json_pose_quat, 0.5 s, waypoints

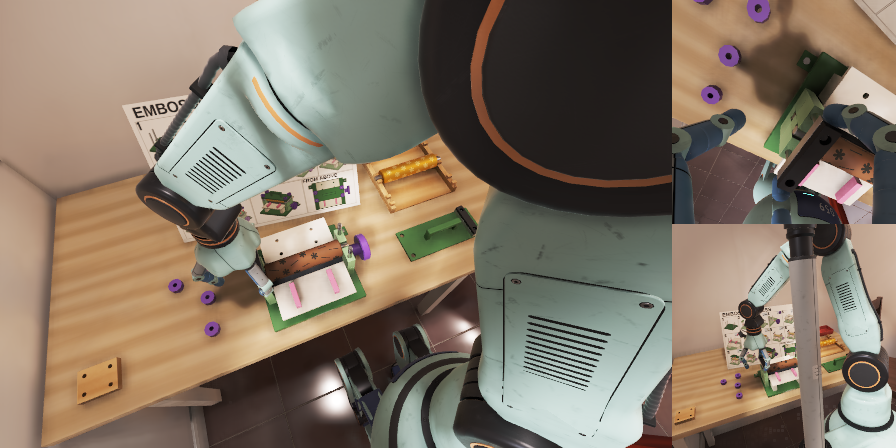R 288 260 121, 0 1 -100, -1 -100 -1, 79, tips 0 -46 146, 44 21 147, -44 22 147. Base. Head -22 60. Camera 39 185 642, 46 -19 -87, -37 -93 0
{"arm": {"position": [0.288, 0.260, 0.121], "rotation": [0.005, -1.000, 0.003, 0.001], "gripper": 0.079, "thumb": [0.000, -0.046, 0.146], "index": [0.044, 0.021, 0.147], "middle": [-0.044, 0.022, 0.147]}, "base": [0.000, 0.000, 0.000], "head": [-0.383, 1.048]}

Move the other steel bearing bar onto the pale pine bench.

{"arm": {"position": [0.286, 0.260, 0.146], "rotation": [0.005, -1.000, 0.003, 0.002], "gripper": 0.065, "index": [0.032, 0.018, 0.146], "middle": [-0.033, 0.019, 0.146]}, "head": [-0.382, 1.046]}
